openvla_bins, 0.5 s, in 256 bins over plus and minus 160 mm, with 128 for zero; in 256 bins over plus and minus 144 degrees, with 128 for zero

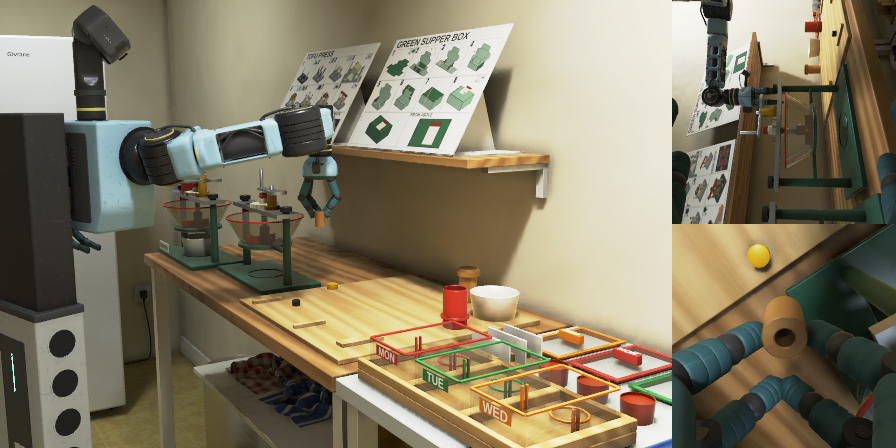R -37 -31 1773, 1 99 16, -100 0 8, 18, tips 18 -16 131, 19 18 131, -19 4 131, -19 -7 131. L -632 -2 1876, 88 3 -48, 5 98 17, 112, tips 19 66 131, 19 -66 131, -19 -66 131, -19 66 131. Base. Camera 448, -1 -99 -16

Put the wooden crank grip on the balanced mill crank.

82 64 169 128 128 128 6 128 125 130 128 131 130 128 131 131 128 125 130 128 128 128 128 128 128 255 128 128 128 128 128 128 128 128 128 128 128 128 128 128 128
